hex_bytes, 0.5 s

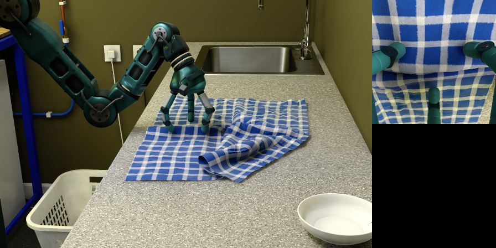R -5 489 1346, 0 100 0, -80 0 60, 84, tips 0 -50 152, 44 26 152, -43 25 152. Camera 1432, -1 34 94, 100 3 0

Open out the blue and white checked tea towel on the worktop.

80C80D8E18008008006E48008008007F17FF7FE800800800
